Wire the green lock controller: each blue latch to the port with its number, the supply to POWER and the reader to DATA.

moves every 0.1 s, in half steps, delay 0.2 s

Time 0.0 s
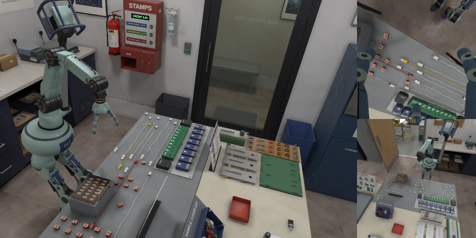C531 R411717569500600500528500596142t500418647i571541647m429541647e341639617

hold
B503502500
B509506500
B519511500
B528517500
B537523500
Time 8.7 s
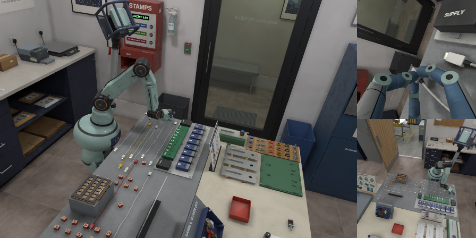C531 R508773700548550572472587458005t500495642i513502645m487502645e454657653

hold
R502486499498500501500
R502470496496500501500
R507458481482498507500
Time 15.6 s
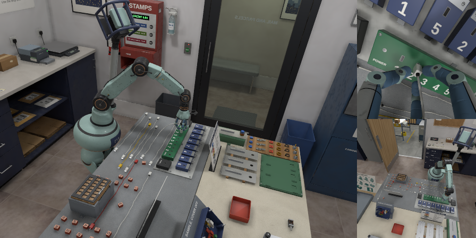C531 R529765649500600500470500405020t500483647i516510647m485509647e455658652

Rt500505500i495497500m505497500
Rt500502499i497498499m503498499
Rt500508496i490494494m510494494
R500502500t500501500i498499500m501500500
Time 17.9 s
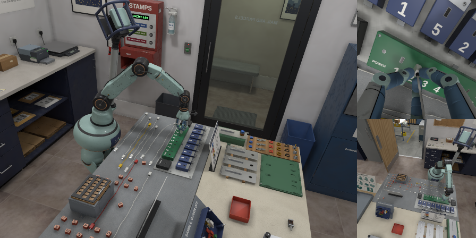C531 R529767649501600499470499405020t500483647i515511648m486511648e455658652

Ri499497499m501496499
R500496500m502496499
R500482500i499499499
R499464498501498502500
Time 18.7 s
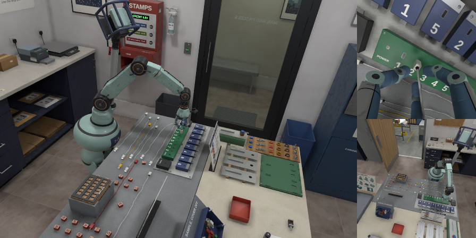C531 R529757648498600500476500403026t500479647i518511646m481511647e452655651

R454490457510446531500
R451500457510444534500
R454504460510444534500
R457506463508444532500
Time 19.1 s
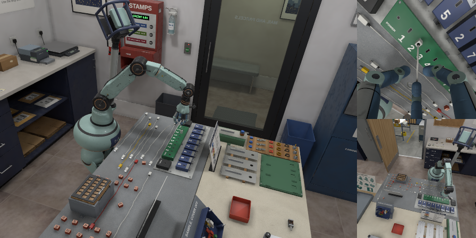C531 R520750641477597502513505401026t500479647i518511646m481511647e455658648

R458506465508444532500
R458504465508444532500
R461504465510444531500
R460504468508444532500
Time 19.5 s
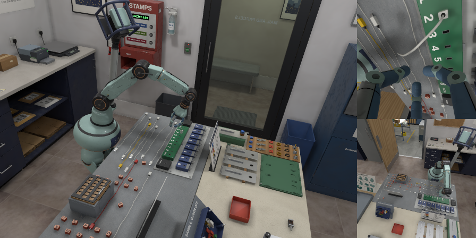C531 R510750632455589494550519416026t500479647i518511646m481511647e458662647

R462502469508446532500
R462502469508446532500
R462504469510444531500
R460504471508444532500
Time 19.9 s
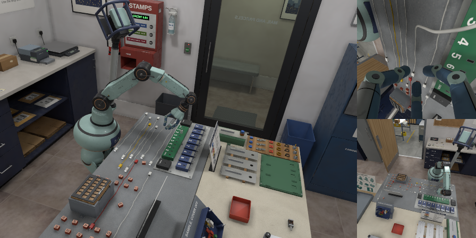C531 R501750625441578479573539444026t500479647i518511646m481511647e460664648

R459502469508444532500
R459500469510444531500
R458502468510444531500
R455504467508444532500
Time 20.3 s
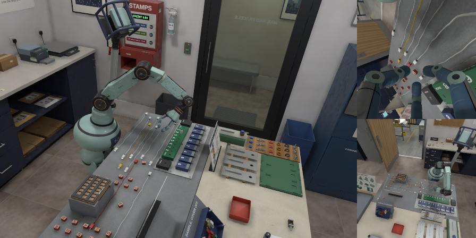C531 R492751617438566458577560480026t500479647i518511646m481511647e458661650

R455508467509446529500
R455514467510444531500
R455524467510444531500
R456536466509446529500
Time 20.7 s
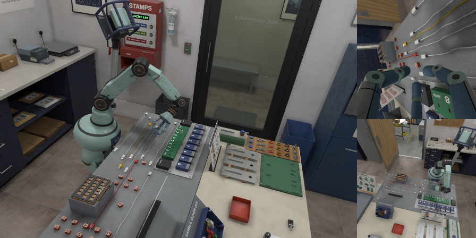C531 R482752610446556438562577515026t500479647i518511646m481511647e453656651

R460554468509446529500
R467566473509448529500
R479570478508462522500
R487566482505476512500
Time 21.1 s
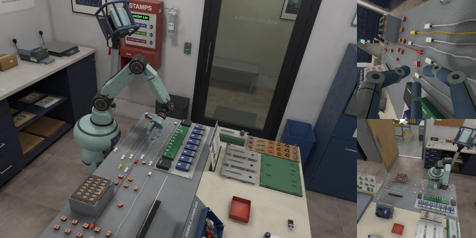C531 R474761602463551422531586541026t500479647i518511646m481511647e453656651

R494550487502488506500
R496532493
R499514496
hold
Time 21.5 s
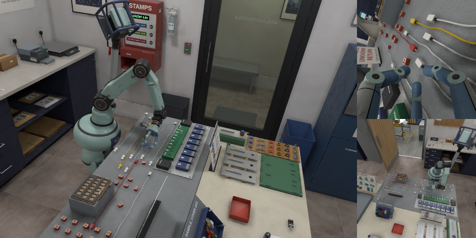C531 R471774598471550418516587547026t500479647i518511646m481511647e459662650

R500500500
hold
R499500498
R495502481
R489506462
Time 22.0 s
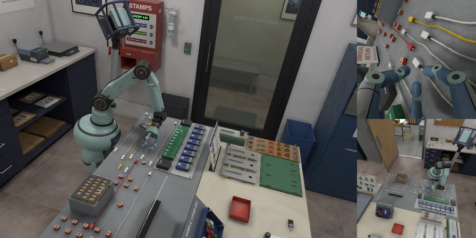C531 R471775598471550418516587547026t500479647i518511646m481511647e459662650

R488512458500502500500
R489514462
R493518472
R495520481t500505500i495497500m505497500
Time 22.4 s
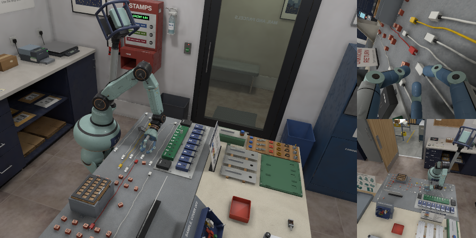C531 R469777590470550419517587547026t500479647i518511646m481511647e459664644

R497518490i492495500
R499516496t500505500i496497500m505497500
R499512498t500505500i500499500
R500508500t500501500i498500499m503499499
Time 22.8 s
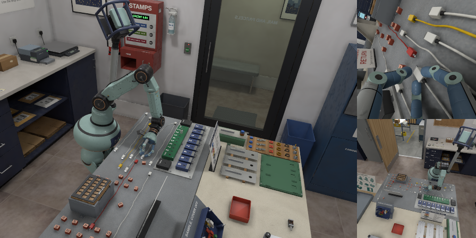C531 R468781587471550419517587547017t500484647i514507647m485508647e462667642

R500506500t500505497i490496495m510497495
Rt500513492i480491488m520492488
R499504498t500520488i471487480m528487480
Rt500517489i470488479m529488479
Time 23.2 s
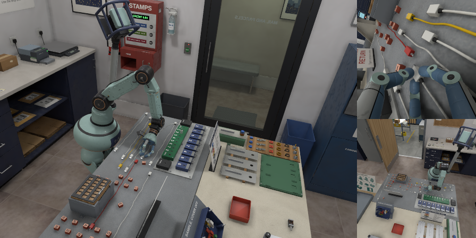C531 R468782587471550419517587547009t500491644i513503645m486503645e462667642

R500490500t500513492m529489479
R500480500
R500468500
R500462500m530490479
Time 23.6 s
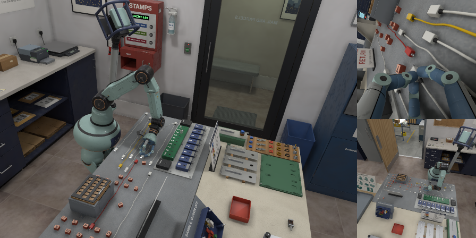C531 R468780587471550419517587547005t500494642i512502645m487502645e461666642

R500458500
R502462499
R500476500
R500492500
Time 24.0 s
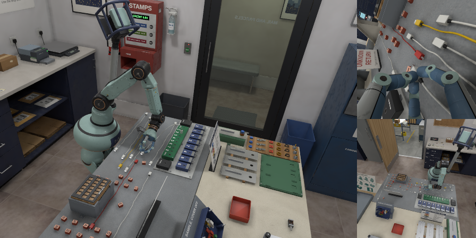C531 R468772587471550419517587547005t500494642i512502645m487502645e455659643

Rt500511493i470489479
hold
R500498500
R500486500
R504468502503500497500
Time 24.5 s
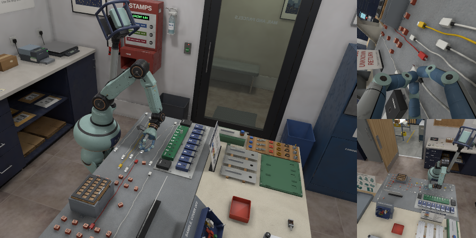C531 R468771587471550419517587547005t500494642i512502645m487502645e454659644

R516444507512500495500i469490478
R531426513520500493500
R552424522529498491500
R570434531535498489500m531491478
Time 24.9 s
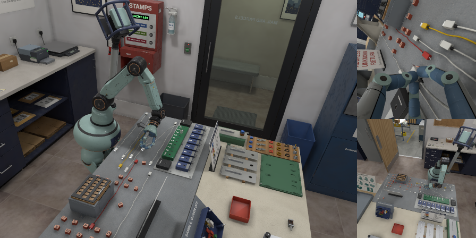C531 R471762588472556422519583552005t500494642i512502645m487502645e444650645

R585452536541498487500
R592472538545498486500i469490478
R596488537550498485500t500510494
R596496537551498483500
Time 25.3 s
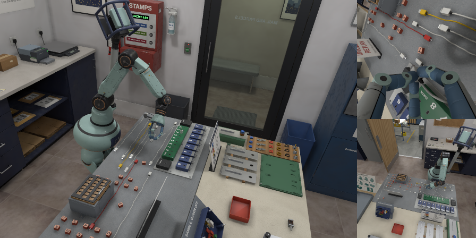C531 R487750596479577440524564573005t500494642i512502645m487503645e436645646

R597498539553498482500
R599500540553498482500i469491478
R597502539553498482500
R596504537553498482500i468491478
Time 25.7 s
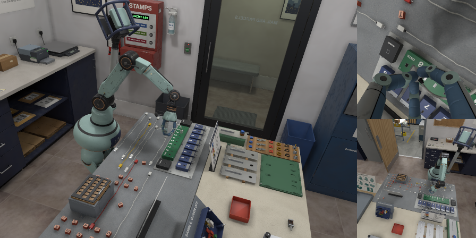C531 R508749605490596473529528591005t500494642i512502645m487503645e442649642

R597504539553498482500m532491478
R596506540551500483500
R596510540547500484500i468491477
R593516540544498487500
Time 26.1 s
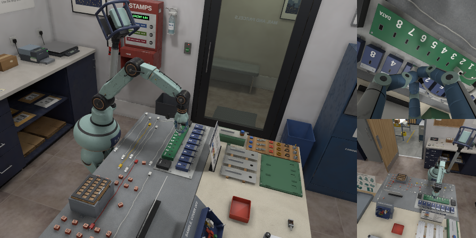C531 R530748615503599511528489595005t500495642i512502645m487503645e452659635

R582536536538498489500
R567558528531500490500t500509495
R538570515520502493500m532491477
R512570505512502495500t500513491i471488479m529488479
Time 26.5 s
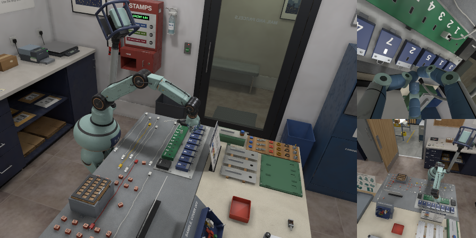C531 R549753624512591539524459588005t500495642i512503645m487503645e465676629

R498554501
R497534500
R497518500
R499508498t500513492
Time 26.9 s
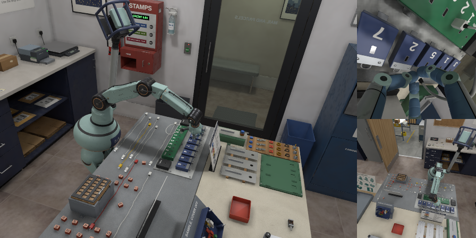C531 R553765625515588546524452584005t500495642i512502645m487502645e468681627

hold
hold
hold
hold
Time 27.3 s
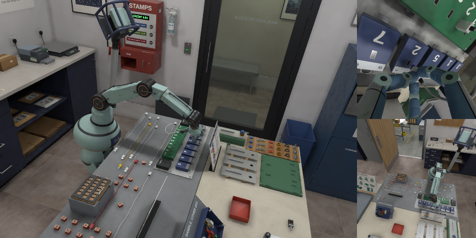C531 R552766625515588546524452584005t500495642i512502645m487502645e468682627

hold
R499502498501500502500
R497506497
R499508496
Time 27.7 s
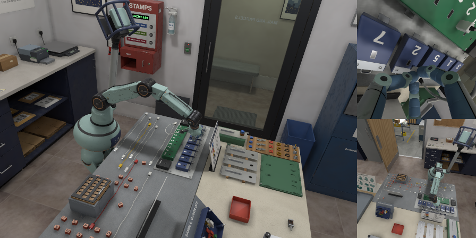C531 R552766625515588546524452584005t500495642i512502645m487502645e468682627

R499506496
R499506498
R499508498
R500508500
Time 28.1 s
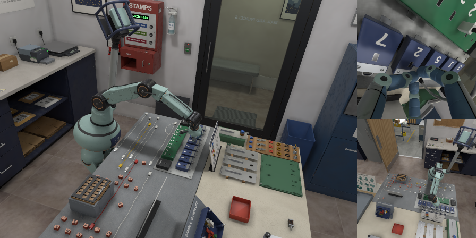C531 R552768624514587546524452584005t500495642i512502645m487502645e468683627

R500508500
R500510500503500500500
R500510500504500499500
R500512500506500498500
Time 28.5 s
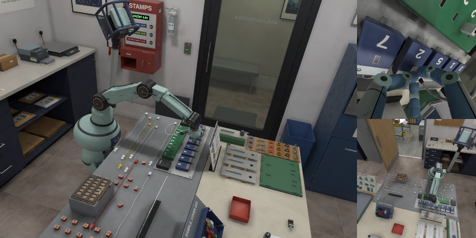C531 R552769624514587547524451584005t500495642i512502645m487502645e468684626

R500514500506500498500
R500516500
R501518502501500502500
hold
